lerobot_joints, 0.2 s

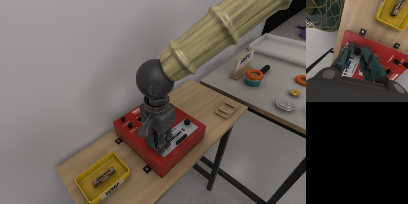R joints 156 17 42 127 -38 -52 137, 508 -18 100, 1 0 -100, 97 25 1, 30. Torso joints 409. Camera 208 162 564, 66 -37 -65, -54 -84 -6
{"j1.pos": 156.4, "j2.pos": 17.4, "j3.pos": 41.9, "j4.pos": 127.2, "j5.pos": -37.6, "j6.pos": -51.5, "j7.pos": 137.3, "grip.pos": 26, "t1.pos": 408.5}

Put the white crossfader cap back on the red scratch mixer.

{"j1.pos": 156.4, "j2.pos": 18.9, "j3.pos": 42.9, "j4.pos": 126.1, "j5.pos": -37.7, "j6.pos": -54.1, "j7.pos": 133.0, "grip.pos": 26, "t1.pos": 408.5}
